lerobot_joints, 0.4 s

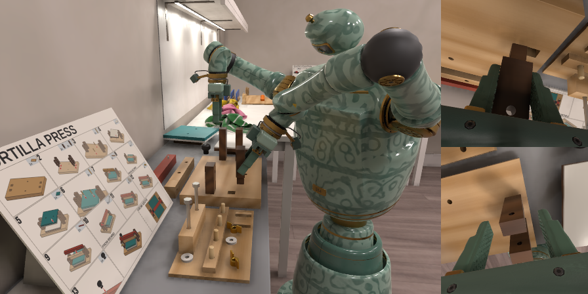R joints 150 64 -114 127 -102 114 -122, 390 -278 181, 1 0 -100, -58 -81 0, 56. L joints 132 21 -114 129 -131 63 -110, 454 -1 98, 46 -33 -82, 54 84 -3, 35. Torso joints 226. Base. Camera 885 685 397, -45 -85 -29, -88 47 -1
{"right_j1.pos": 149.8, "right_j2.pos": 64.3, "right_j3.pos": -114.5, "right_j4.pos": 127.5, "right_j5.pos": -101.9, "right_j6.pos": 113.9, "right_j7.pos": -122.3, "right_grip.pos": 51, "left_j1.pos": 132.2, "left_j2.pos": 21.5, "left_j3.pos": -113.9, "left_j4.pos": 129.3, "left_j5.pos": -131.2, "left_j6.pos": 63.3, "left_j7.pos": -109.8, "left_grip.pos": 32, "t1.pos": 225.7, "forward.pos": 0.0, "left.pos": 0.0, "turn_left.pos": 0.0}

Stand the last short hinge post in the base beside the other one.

{"right_j1.pos": 149.7, "right_j2.pos": 64.3, "right_j3.pos": -114.5, "right_j4.pos": 127.5, "right_j5.pos": -101.9, "right_j6.pos": 113.8, "right_j7.pos": -122.3, "right_grip.pos": 51, "left_j1.pos": 131.8, "left_j2.pos": 20.3, "left_j3.pos": -114.7, "left_j4.pos": 129.3, "left_j5.pos": -131.9, "left_j6.pos": 62.6, "left_j7.pos": -111.3, "left_grip.pos": 23, "t1.pos": 225.7, "forward.pos": 0.1, "left.pos": -0.1, "turn_left.pos": 0.0}
